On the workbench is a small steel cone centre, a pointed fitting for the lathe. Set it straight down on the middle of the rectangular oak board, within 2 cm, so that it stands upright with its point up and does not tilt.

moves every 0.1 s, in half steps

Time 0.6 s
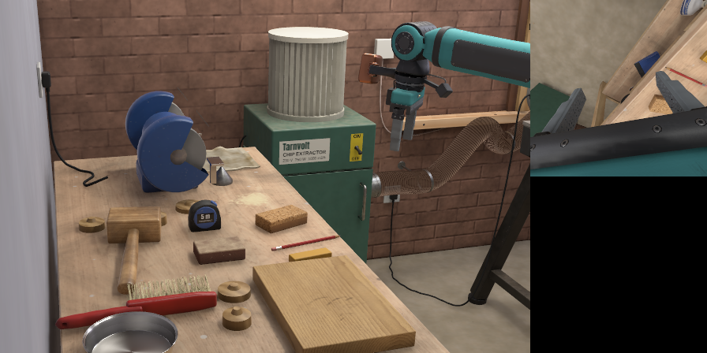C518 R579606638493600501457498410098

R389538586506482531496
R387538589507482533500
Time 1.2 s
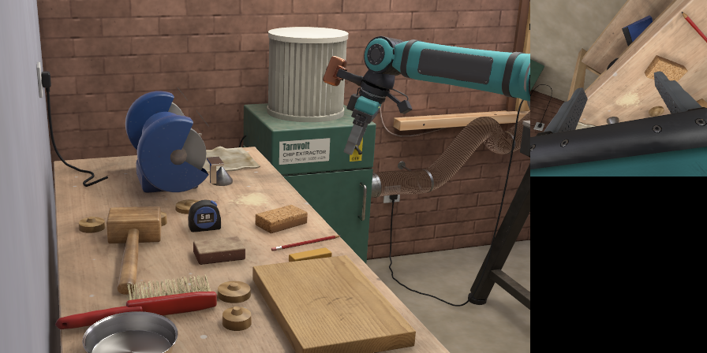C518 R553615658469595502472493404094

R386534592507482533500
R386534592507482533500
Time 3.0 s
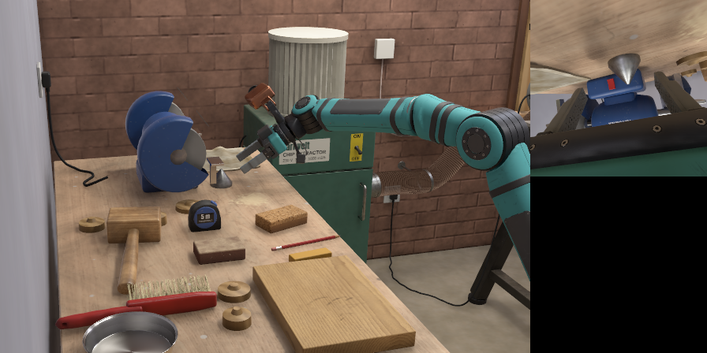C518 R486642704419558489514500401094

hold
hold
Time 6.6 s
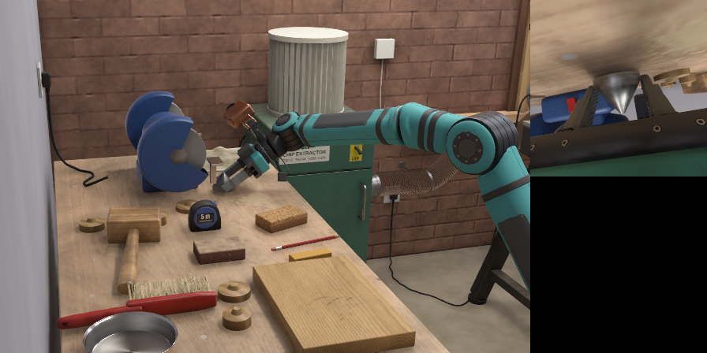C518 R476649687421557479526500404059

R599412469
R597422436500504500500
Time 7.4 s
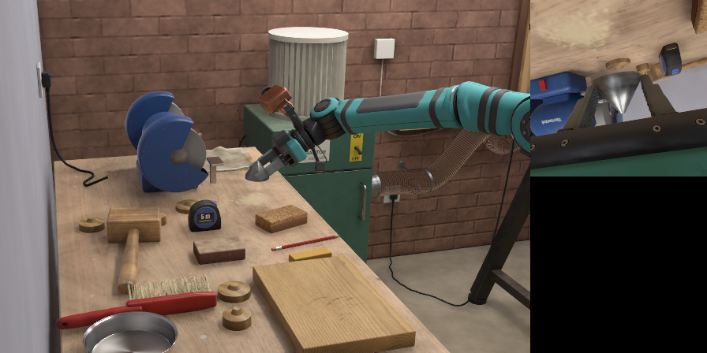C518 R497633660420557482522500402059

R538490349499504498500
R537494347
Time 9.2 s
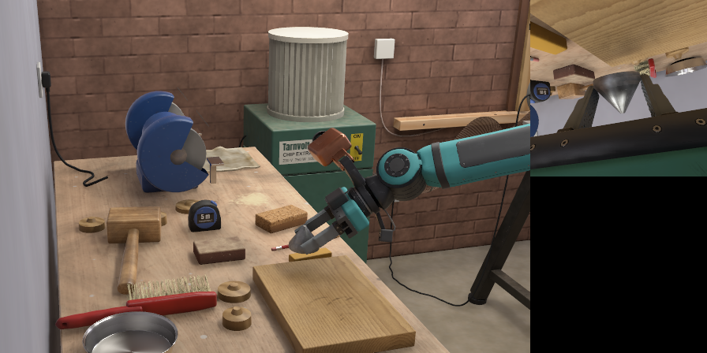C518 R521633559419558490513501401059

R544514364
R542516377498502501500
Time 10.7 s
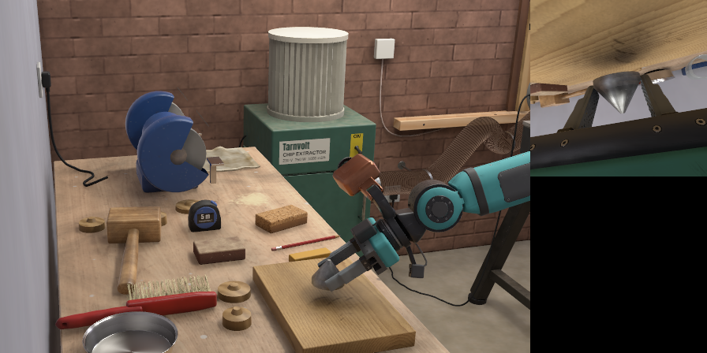C518 R530637534418557491511500401059

R503498501500502500500
hold
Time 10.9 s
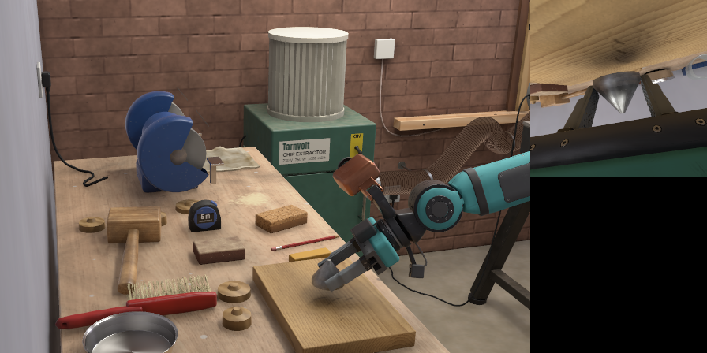C518 R530637534418557491511500401059

hold
hold
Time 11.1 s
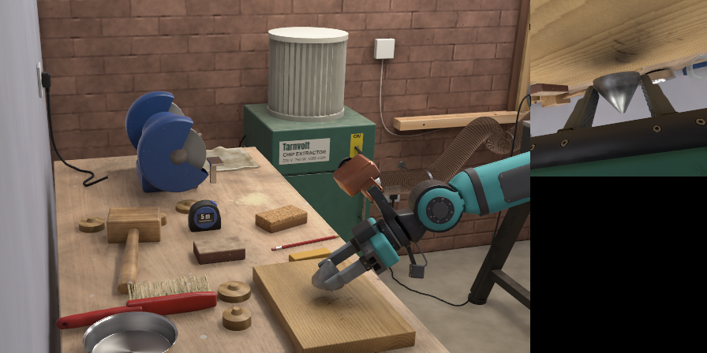C518 R530637534419557492510500401059

hold
R502512499
R502528499
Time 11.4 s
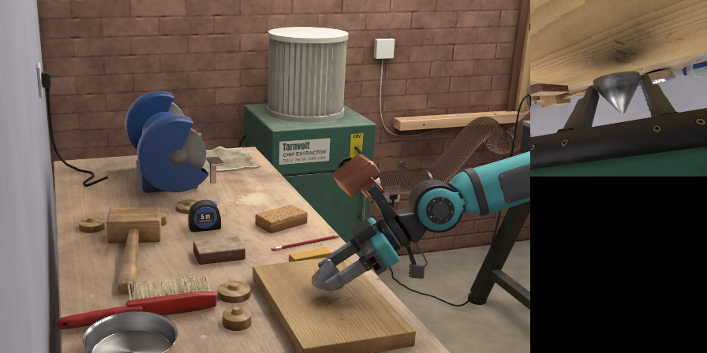C518 R530638534418557492510500401059

R502536499
R502536499
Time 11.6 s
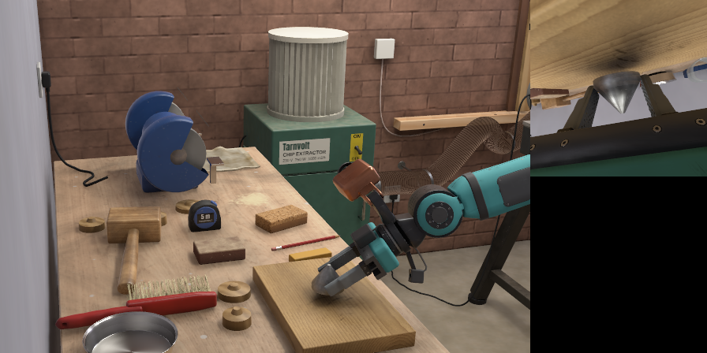C518 R530641534419557492510500401059

R502526499
R504518498
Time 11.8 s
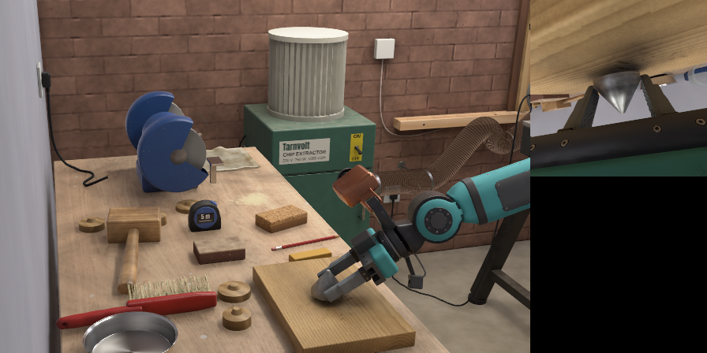C518 R530643534418557492510500401059

R502508499
hold
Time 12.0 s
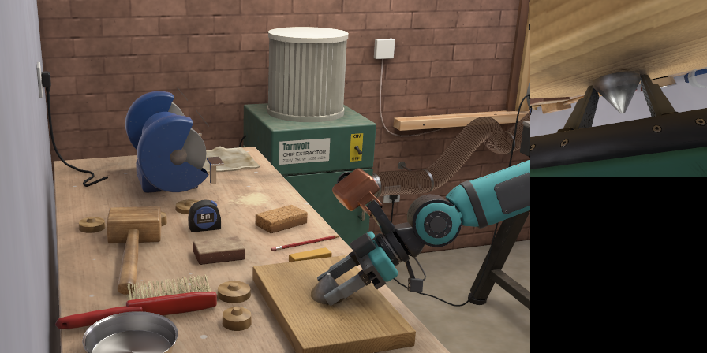C518 R530644534418557492510500401059

hold
hold
R502500499500500500535
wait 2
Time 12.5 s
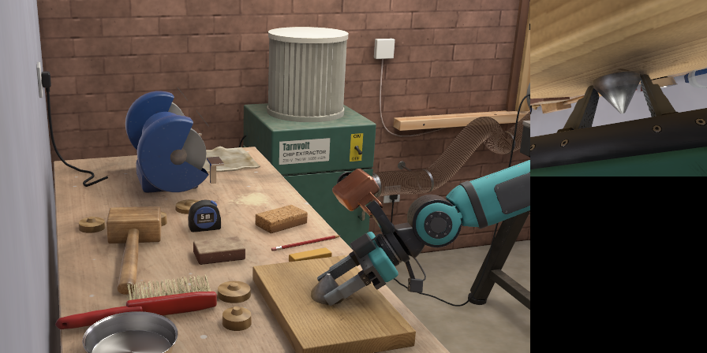C518 R530644534418557492510501401059

hold
hold
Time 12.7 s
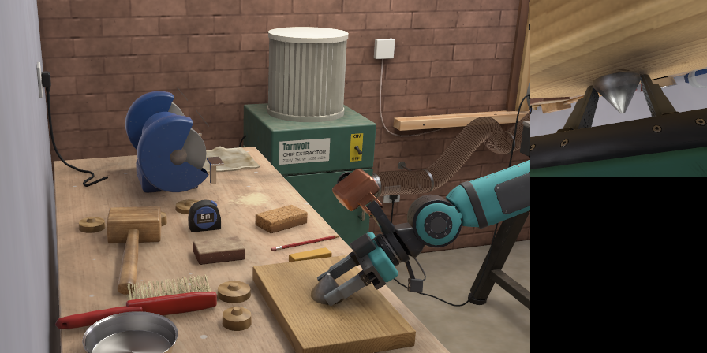C518 R530645534419557492510501401069

hold
hold
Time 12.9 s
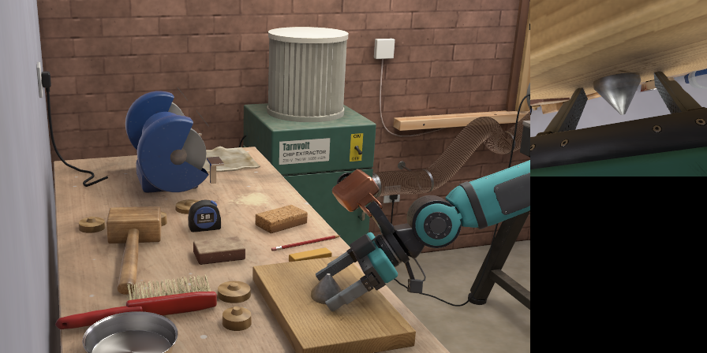C518 R530645534419557492510501401094

hold
R514484501500500500516
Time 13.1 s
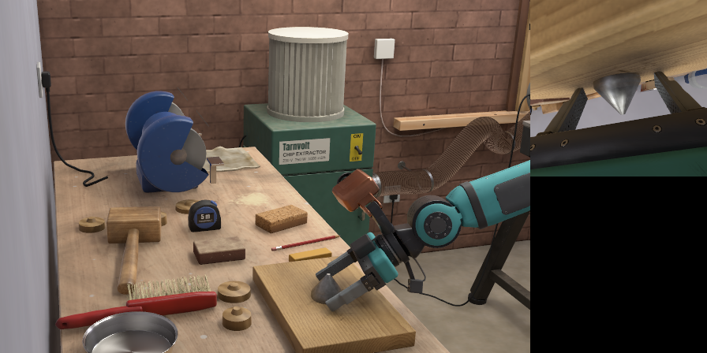C518 R530645534419557492510500401094

R533462502499500498500
R557434505500500496500
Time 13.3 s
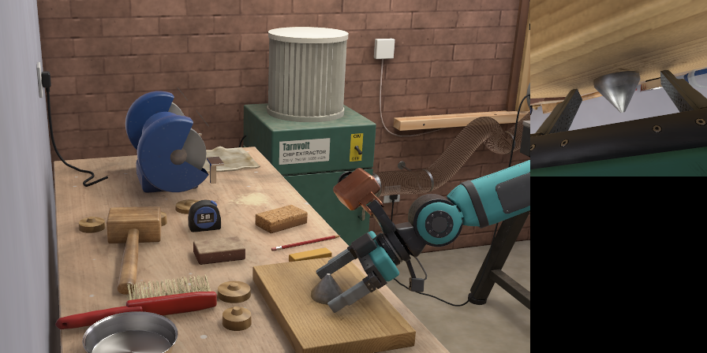C518 R531643534419558492510500401110

R579410507501500493500
R587402509501500493500
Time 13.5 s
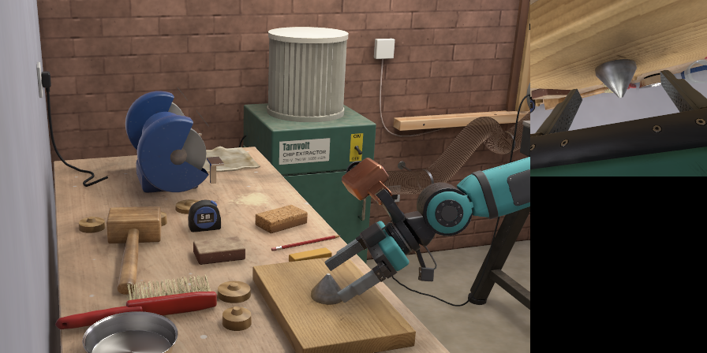C518 R536638534419559492510500401110

R584408509501500493500
R566428507
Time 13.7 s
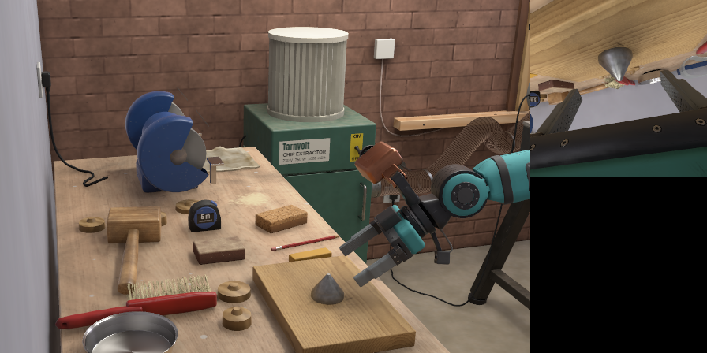C518 R542630535421560492511500401110

R541456505
R522478502
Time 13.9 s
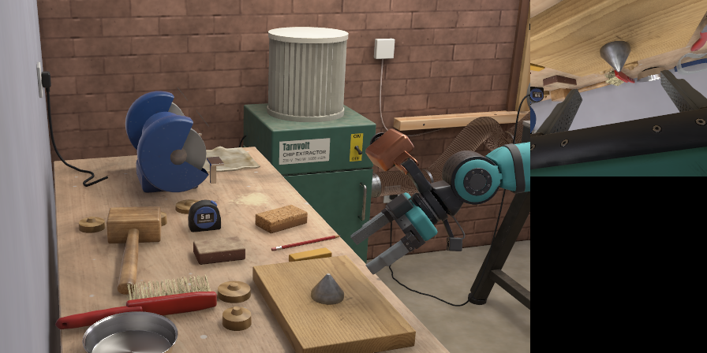C518 R547626536421561492510500401110

hold
hold
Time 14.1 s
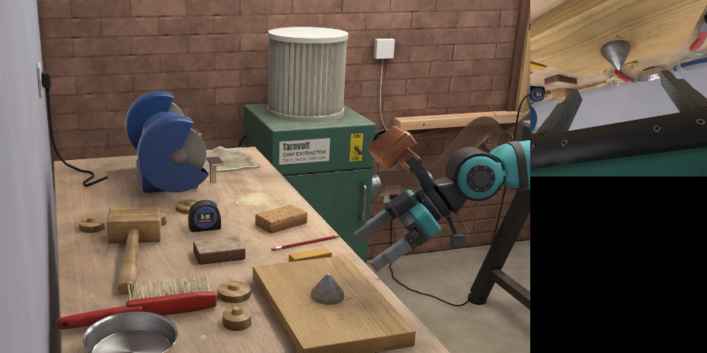C518 R547625536421561492510500401110

hold
hold
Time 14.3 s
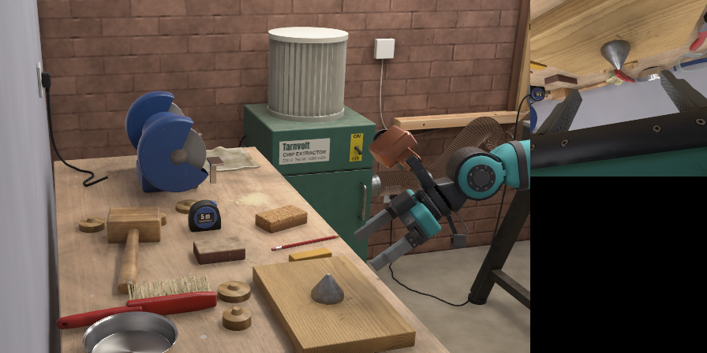C518 R548625536421561492510500401110

hold
hold
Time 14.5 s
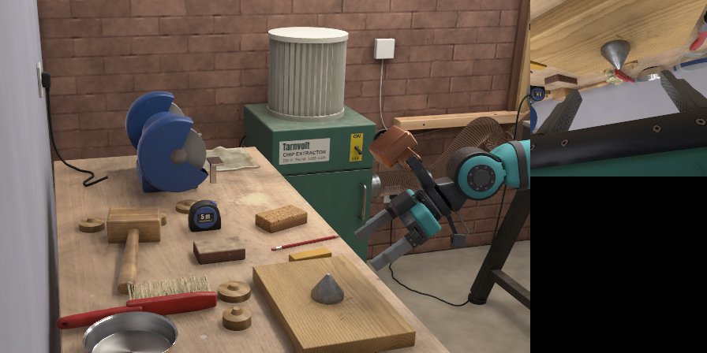C518 R548625536421561492510500401110

hold
hold
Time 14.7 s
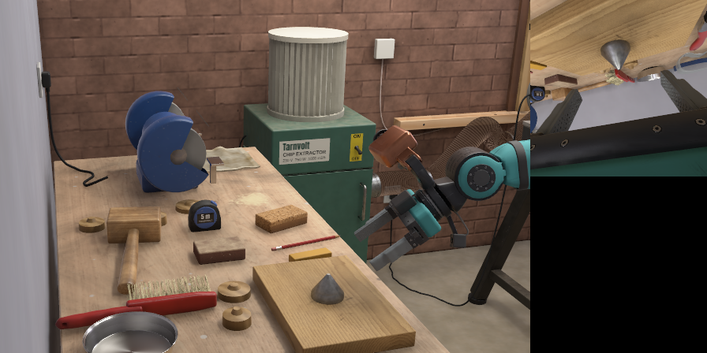C518 R548625536421561492510500401110

hold
hold
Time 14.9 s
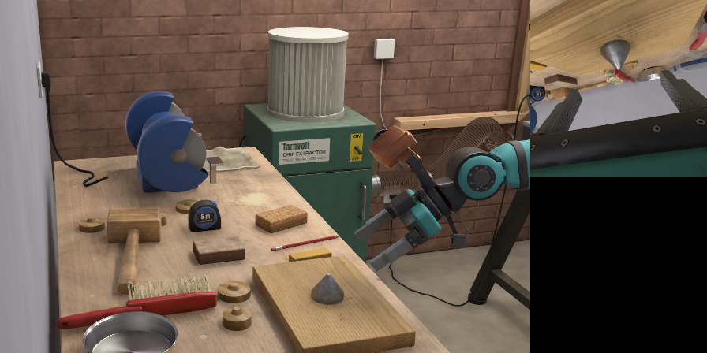C518 R548625536421561492510500401110

done
